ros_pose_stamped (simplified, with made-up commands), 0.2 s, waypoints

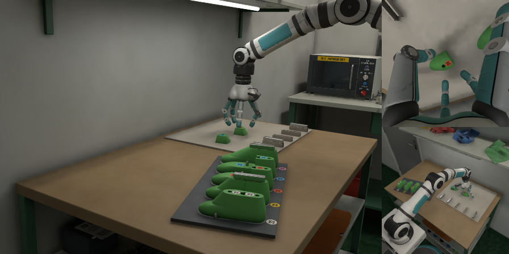R 766 -39 57, 0 0 -100, 100 7 0, 73, tips 0 -45 147, 113 -37 129, 26 36 147, -26 36 147, -111 -36 131. Base. Camera 135 1314 385, 52 -82 -23, -84 -54 3
pose: {position: {x: 0.7657, y: -0.0395, z: 0.0570}, orientation: {x: 0.681, y: 0.732, z: -0.002, w: 0.000}}
gripper: {position: 0.0729}
thumb: {thumb_x: 0.0000, thumb_y: -0.0447, thumb_z: 0.1467}
index: {index_x: 0.1127, index_y: -0.0367, index_z: 0.1293}
middle: {middle_x: 0.0262, middle_y: 0.0357, middle_z: 0.1468}
ring: {ring_x: -0.0264, ring_y: 0.0356, ring_z: 0.1465}
little: {little_x: -0.1110, little_y: -0.0362, little_z: 0.1309}
base: {forward: 0.0000, left: 0.0000, turn_left: 0.000}

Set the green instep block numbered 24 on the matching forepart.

pose: {position: {x: 0.7660, y: -0.0397, z: 0.0569}, orientation: {x: 0.681, y: 0.732, z: -0.002, w: 0.000}}
gripper: {position: 0.0716}
thumb: {thumb_x: 0.0000, thumb_y: -0.0437, thumb_z: 0.1467}
index: {index_x: 0.1127, index_y: -0.0366, index_z: 0.1294}
middle: {middle_x: 0.0252, middle_y: 0.0347, middle_z: 0.1468}
ring: {ring_x: -0.0254, ring_y: 0.0356, ring_z: 0.1465}
little: {little_x: -0.1127, little_y: -0.0369, little_z: 0.1291}
base: {forward: -0.0001, left: -0.0001, turn_left: 0.000}
